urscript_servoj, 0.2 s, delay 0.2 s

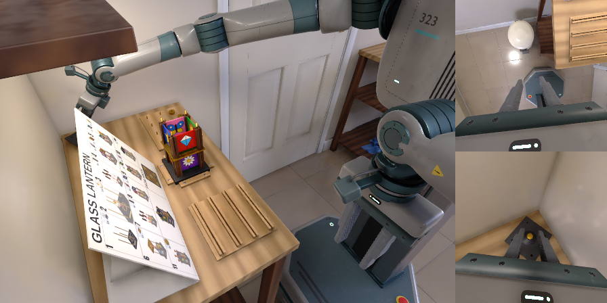R joints 68 45 -73 40 61 -48 33, 829 -667 72, 49 -29 -82, -52 -86 0, 36. L joints 88 38 -94 138 85 -88 104, 406 140 178, 0 0 -100, 6 -100 0, 46. Torso joints 755. Base. Camera 719 265 630, -33 -67 -66, -90 45 -1
servoj([1.1882, 0.7853, -1.2728, 0.6916, 1.0583, -0.8363, 0.5780]) # right
rq_move(184) # right
servoj([1.5342, 0.6619, -1.6412, 2.4029, 1.4806, -1.5336, 1.8082]) # left
rq_move(164) # left
set_torso([0.755])
set_base([0.000, 0.000, 0.0000])

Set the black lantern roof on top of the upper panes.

servoj([1.1582, 0.7518, -1.2602, 0.6253, 1.0671, -0.7904, 0.5478]) # right
set_base([0.000, 0.000, 0.0001])
